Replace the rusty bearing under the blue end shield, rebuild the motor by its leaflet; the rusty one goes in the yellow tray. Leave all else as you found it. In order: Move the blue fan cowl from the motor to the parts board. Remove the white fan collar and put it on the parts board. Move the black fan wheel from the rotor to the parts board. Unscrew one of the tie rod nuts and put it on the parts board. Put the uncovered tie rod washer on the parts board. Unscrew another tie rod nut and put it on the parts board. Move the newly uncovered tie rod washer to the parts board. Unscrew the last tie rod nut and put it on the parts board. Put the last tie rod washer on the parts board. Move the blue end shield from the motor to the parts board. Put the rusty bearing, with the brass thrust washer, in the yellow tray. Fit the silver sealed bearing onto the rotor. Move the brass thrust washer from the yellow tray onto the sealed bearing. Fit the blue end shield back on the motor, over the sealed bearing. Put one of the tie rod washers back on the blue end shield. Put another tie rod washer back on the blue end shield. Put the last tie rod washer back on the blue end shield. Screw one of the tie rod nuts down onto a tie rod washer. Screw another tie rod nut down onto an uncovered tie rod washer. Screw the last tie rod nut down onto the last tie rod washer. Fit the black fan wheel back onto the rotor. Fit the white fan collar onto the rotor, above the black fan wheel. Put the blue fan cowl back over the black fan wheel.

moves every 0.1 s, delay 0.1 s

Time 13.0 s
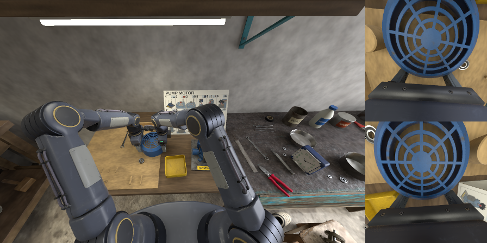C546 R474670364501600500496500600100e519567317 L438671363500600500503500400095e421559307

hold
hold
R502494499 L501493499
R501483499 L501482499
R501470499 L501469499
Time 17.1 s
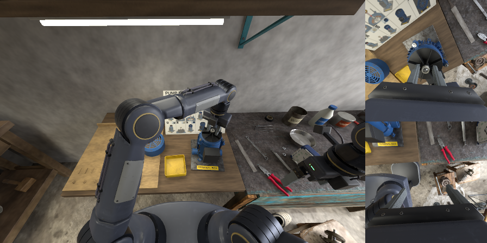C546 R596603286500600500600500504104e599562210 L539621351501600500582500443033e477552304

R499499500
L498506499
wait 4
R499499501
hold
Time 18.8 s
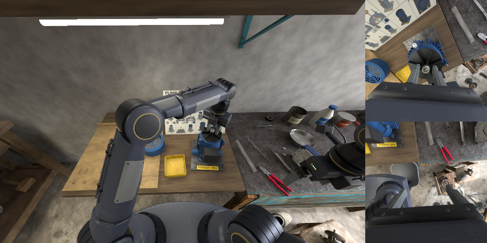C546 R596602286500600500600500504104e599562210 L539619351500600500582500443033e477552303

hold
L499499499500500500467
L499499499
hold
hold
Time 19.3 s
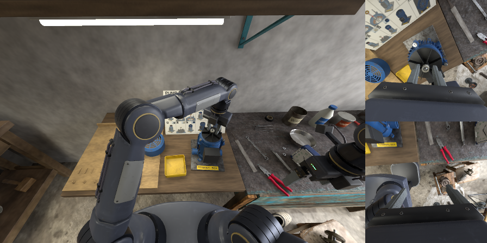C546 R596602286500600500600500504104e599562210 L539619351500600500582500443021e477552303

hold
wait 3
L499495499
L499489499
L498480499
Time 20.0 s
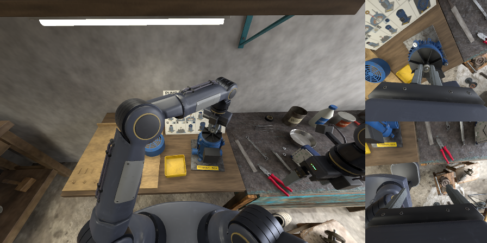C546 R596602286500600500600500504104e599562210 L539617351500600500582500443019e477552303

L494478497500499500500
L477484494500496500500
L459495491500493500500
L450508489500490500500e458480487
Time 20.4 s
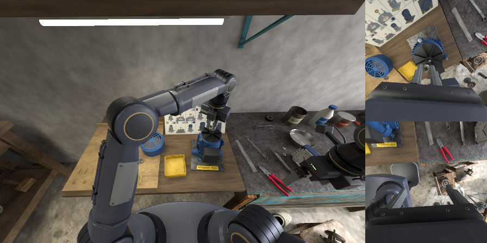C546 R596603286500600500600500504104e599562210 L530612349500600500585500447019e470546300

L452519489500490500500
L456528490500490500500
L458533491500490500500
L459535490500490500500
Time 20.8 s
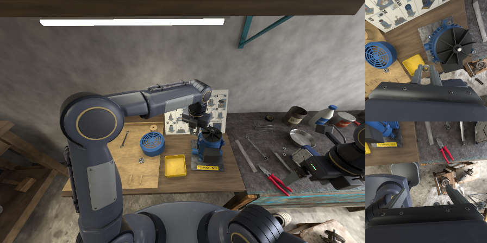C546 R596603286500600500600500504104e599562210 L514621346500600500591500459019e459542296

L459535491500490501500
L459536490500490500500
L459535491500490500500
L459535491500490500500
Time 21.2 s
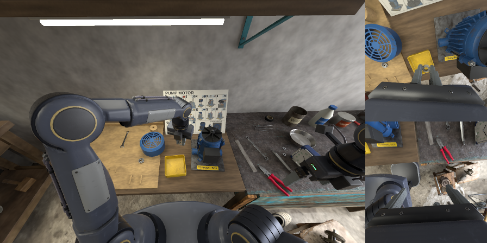C546 R596603286500600500600500504104e599562210 L496638341500600500597500474019e449540293

L460535491500491500500
L459535491500490500500
L459535491500490500500
L460535491500490500500
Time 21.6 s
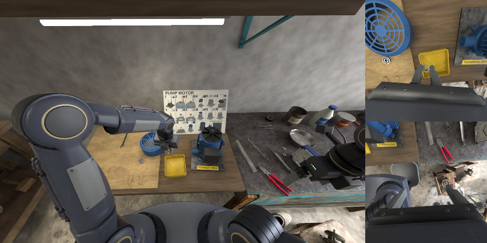C546 R596603286500600500600500504104e600562210 L479652338500600500599500488019e444540293

L461535491500491500500
L463533491500491501500
L466530492500492501500
L477525495500494500500
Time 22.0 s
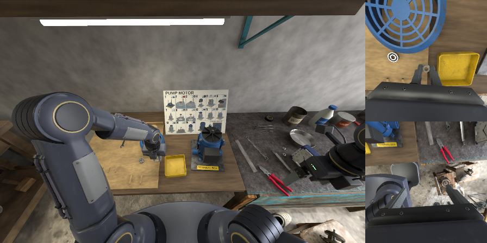C546 R596603286500600500600500504104e600562210 L464666335500600500600500501019e441543297

L487521497
L495516498
L499509499
L499504499
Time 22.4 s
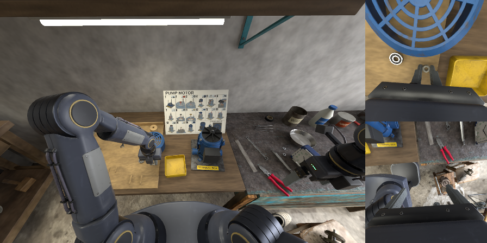C546 R596603286500600500600500504104e600562210 L461674334500600499600500503019e441546302

hold
L499500499
hold
L500500500500500500514
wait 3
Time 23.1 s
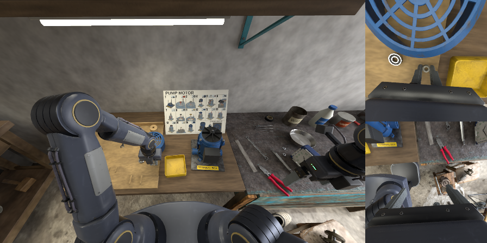C546 R596603286500600500600500504104e600562210 L461674334500600500600500503023e441547302

L499500499
hold
L499498499
L500488500
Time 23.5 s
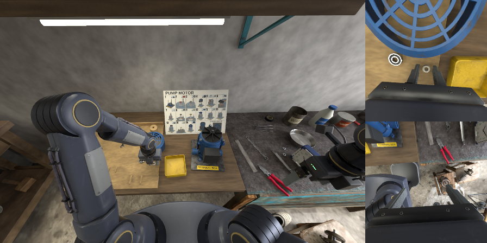C546 R596603286500600500600500504104e600562210 L461674334500600500600500503033e441546302

L500476500
L504462500
L510454501500502500500
L523456504500506500500
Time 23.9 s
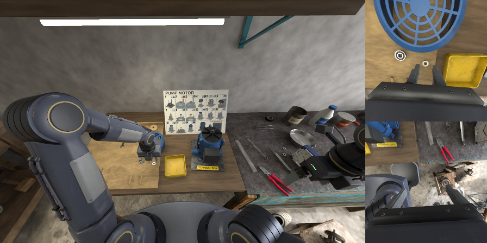C546 R596603286500600500600500504104e600562210 L463660334500600500600500502033e438541292

L535461507500509500500
L542467508500510500500
L545467509500511500500
L544468509500511500500
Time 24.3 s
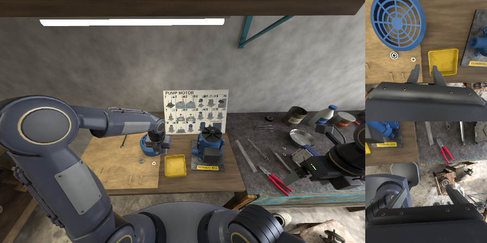C546 R596603286500600500600500504104e600562210 L479645338500600500599500488033e442538288

L545468509500511500500
L546467509500511500500
L544468509500511500500
L544467509500511499500
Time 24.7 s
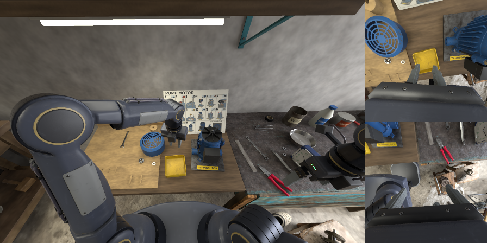C546 R596603286500600500600500504104e599562210 L495633341500600500597500475033e447539290

L545467509500511499500
L545468509500511500500
L545469509500511500500
L546473509500511500500
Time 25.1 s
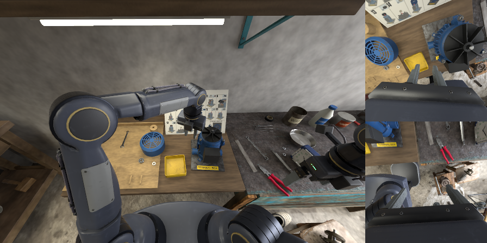C546 R596603286500600500600500504104e599562210 L517618346500600500591500458033e459542296

L548479509500511500500
L549490510500511500500
L544501509501509499500
L527514506501506499500
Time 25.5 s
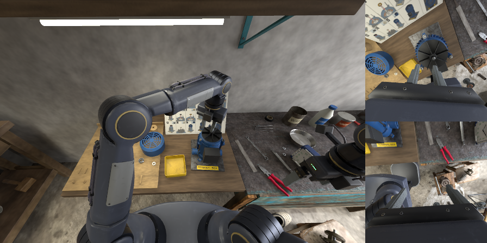C546 R596603286500600500600500504104e599562210 L536613350500600500583500445033e475550302

L509522501
L499521500
L498513500
hold
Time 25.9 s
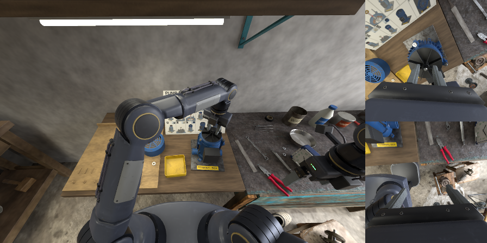C546 R596603286500600500600500504104e599562210 L539621351500600500582500443033e477552304

hold
L499501499500500500467
hold
hold
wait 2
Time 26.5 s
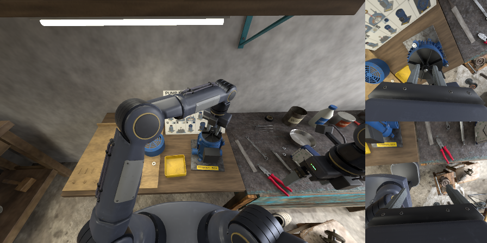C546 R596603286500600500600500504104e599562210 L539621351500600500582500443021e477552304

hold
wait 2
L499490498
L499479498
L499468499
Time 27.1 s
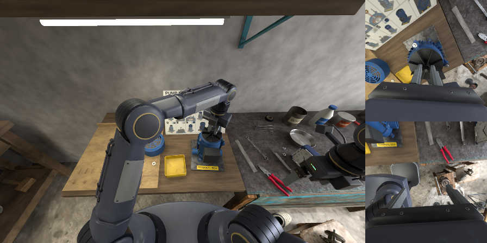C546 R596603286500600500600500504104e599562210 L539619351500600500582500443021e477551303

L495467500500499500500
L479475506500497500500
L461488512500494500500
L449501516500492500500
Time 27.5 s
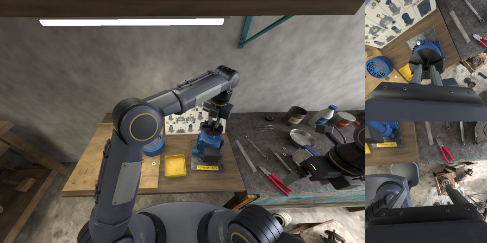C546 R596603286500600500600500504104e599562210 L534608353500600500584500445021e472549302

L448509516500492500500
L449516516500492500500
L451518515500492500500
L449520516500492500500
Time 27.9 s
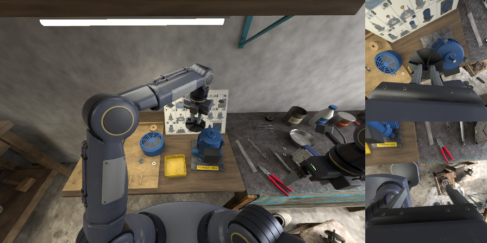C546 R596603286500600500600500504104e599562210 L513612360500600500590500455021e459546301

L450520516500492500500
L449521516500491500500
L451520515500492500500
L450520515500492500500
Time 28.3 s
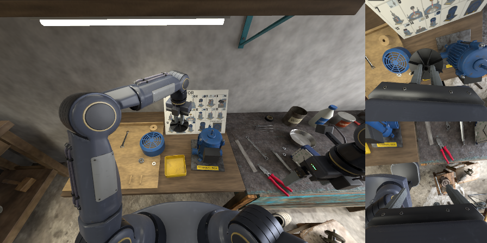C546 R596603286500600500600500504104e599562210 L493621366500600500594500467021e450546302

L451520515500492500500e478506506
L449520516500491500500
L450520516501492500500
L450521516501492501500
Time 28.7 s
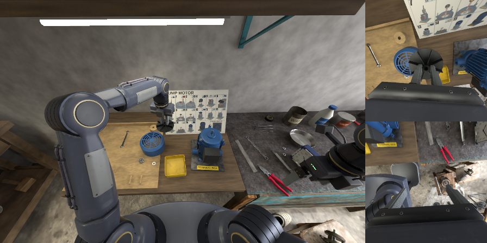C546 R596603286500600500600500504104e600562210 L473630373501600499598499478021e441549305

L450521515500492501500
L450520515500492500500
L450520516500492500500
L450520516501491500500
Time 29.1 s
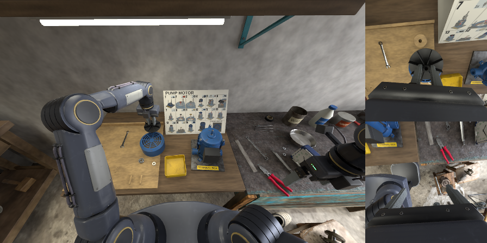C546 R596603286500600500600500504104e600562210 L452639380500600500599500489021e435554309

L452521515501492500500
L455527514501492500500
L462534512500494500500
L475541507500496500500
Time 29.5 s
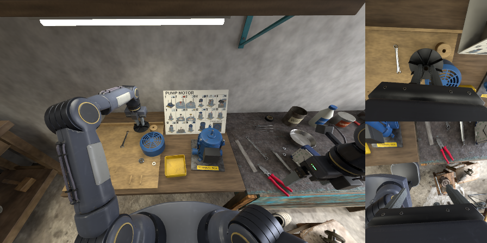C546 R596602286500600500600500504104e600562210 L433649386500600500600500501021e429562315

L488543503
L497538499
L499528499
L500517499
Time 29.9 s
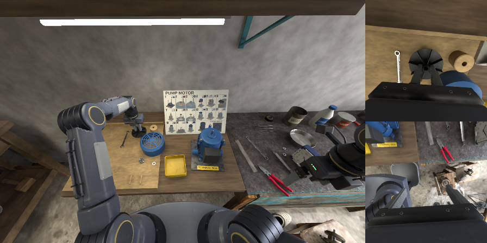C546 R596602286500600500600500504104e600562209 L428665388500600499600500503021e428568319

L500510499
L500504499
hold
hold
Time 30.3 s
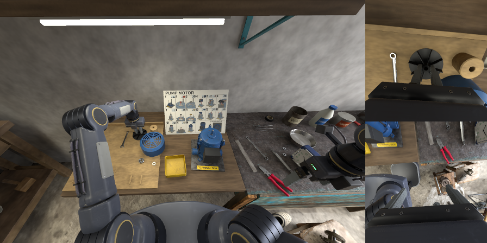C546 R596602286500600500600500504104e600562209 L428670388500600500600500503021e428571321

L500499499
L500499499500499500512
hold
hold
hold
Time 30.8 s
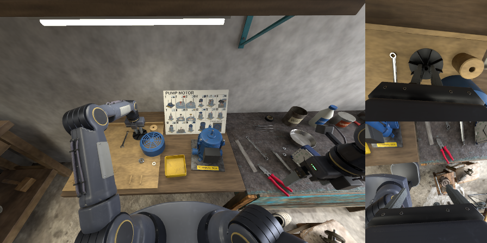C546 R596602286500600500600500504104e600562209 L428670388500600500600500504021e428570321

hold
hold
L500497499
L500488499
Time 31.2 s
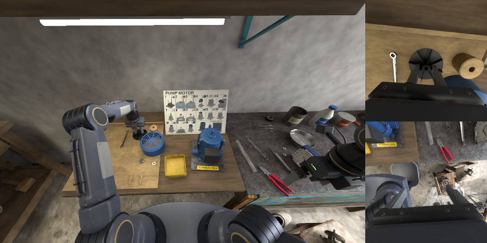C546 R596602286500600500600500504104e600562209 L428669388500600500600500504033e428570321

L502478499500502500488
L513469497500512500500
L526466494500525500500
L539469491500536500500
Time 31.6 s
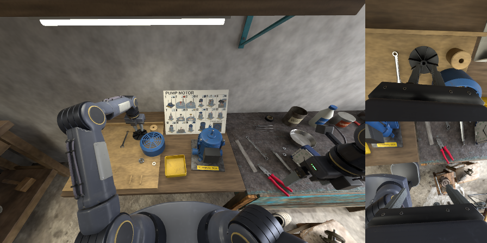C546 R596602286500600500600500504104e600562209 L434658387500600500599500487021e429564317

L546475490500542500500
L550479490500546500500
L549479490500546500500
L550479489500546500500
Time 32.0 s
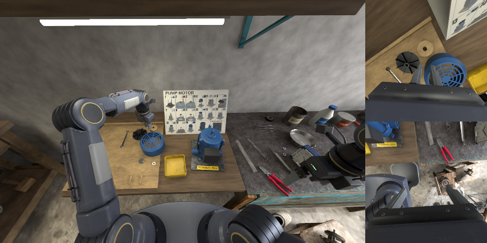C546 R596603286500600500600500504104e600562210 L451650384500600500578500437021e432560314

L550478489500546500500
L549479490500545499500
L550479490500546499500
L549479489500546500500
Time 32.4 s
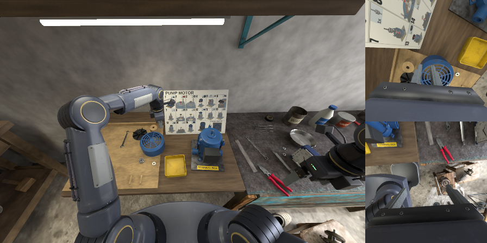C546 R596603286500600500600500504104e600562210 L474640379500600500514500401021e438557314

L550478489500546500500
L550479489500547500500
L548480489500545500500
L548479489500545500500
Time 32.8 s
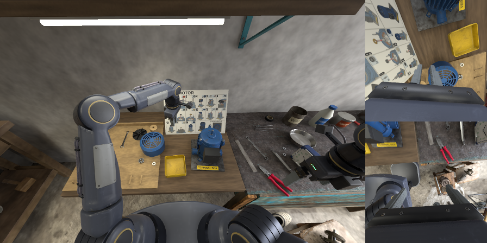C546 R596603286500600500600500504104e600562210 L495632375500600500450500414021e446558316

L549479489500545500500
L549479489500546499500
L548479490500546499500
L550481489500547500500
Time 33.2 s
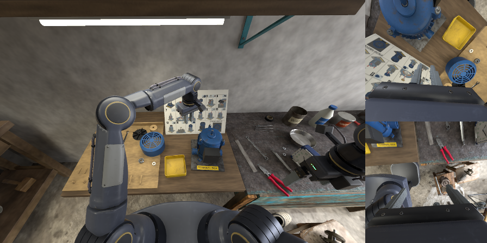C546 R596603286500600500600500504104e599562210 L516623371500600500407500463021e458562318

L550486489500545500500
L550492489500545500500
L546498490500541499500
L530509492500527499500
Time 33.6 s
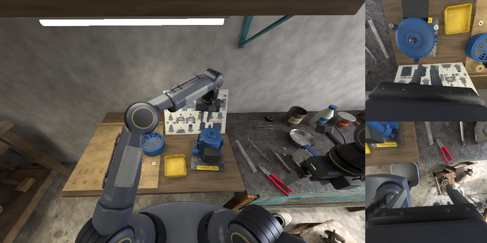C546 R596603286500600500600500504104e599562210 L536620368500600499403500524021e475568319

L513518496501513499500
L502519499
L499512499500500500479
L499505499
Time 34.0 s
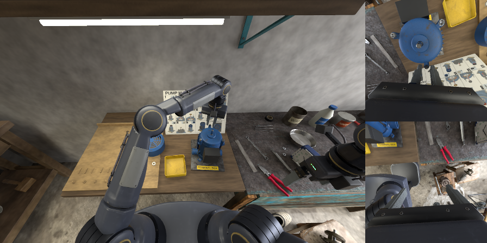C546 R596602286500600500600500504104e599562210 L540626367500600500407500535021e477571320

L499501499500500500500
hold
hold
hold
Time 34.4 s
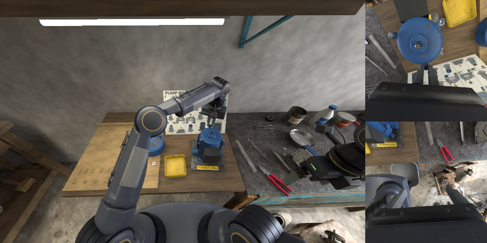C546 R596603286500600500600500504104e599562210 L540627367500600500406500535010e477571321

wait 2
L501499498500478500500e500502500
L501499498500455500500
L500499498500445499500
L501499498500444499500
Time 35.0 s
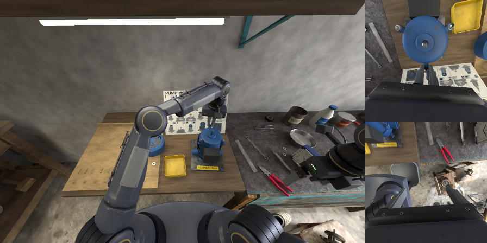C546 R596603286500600500600500504104e599562209 L540627367499600500400499506009e477571320

L501499498500444500500
L501499498500444500500
L501499498500443500500
L501499498500442500500
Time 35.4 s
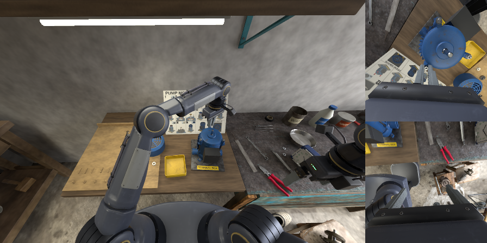C546 R596603286500600500600500504104e600562210 L540627367500600500433500426009e479568318

L501499498500443500500
L501499498500443499500
L501499498501444499500
L501499498500443500500
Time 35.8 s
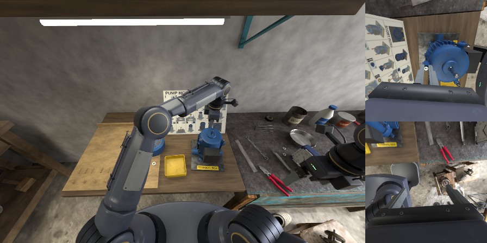C546 R596603286500600500600500504104e599562210 L540627367500600500507500400009e480566316

L501499498500442500500
L501499498500444499500e503498497
L501499499501443499500
L501499499500443499500
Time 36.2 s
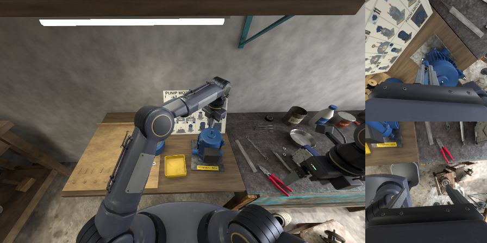C546 R596602286500600500600500504104e599562210 L540627367500600500577500437009e482565314

L501499499500444499500
L501499499500444500500
L501499499500443500500
L501499499501444500500
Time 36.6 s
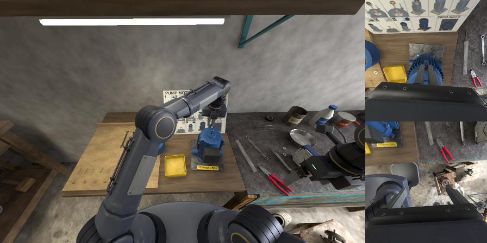C546 R596602286500600500600500504104e600562210 L540626367499600499599501511009e485564312

L501499499501443500500
L500499499501444499500
L500499499501444499500
L500499499500444500500
